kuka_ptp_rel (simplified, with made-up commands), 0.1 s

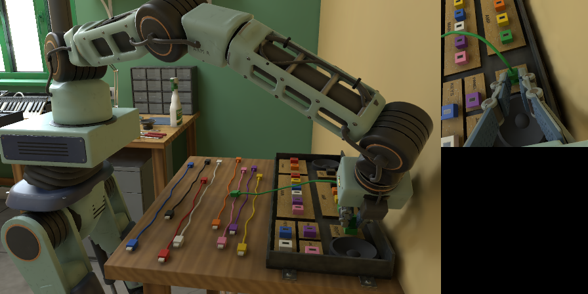R joints 37 76 26 47 12 78 -121, 628 -118 55, 0 67 -74, 100 0 1, 15. Torso joints 421. Base. Camera 491 -766 384, -17 94 -29, 98 17 -1

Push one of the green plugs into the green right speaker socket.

PTP_REL {A1 -0.13, A2 0.40, A3 -0.04, A4 -0.50, A5 -0.04, A6 0.12, A7 0.00}
GRIP(0.0)
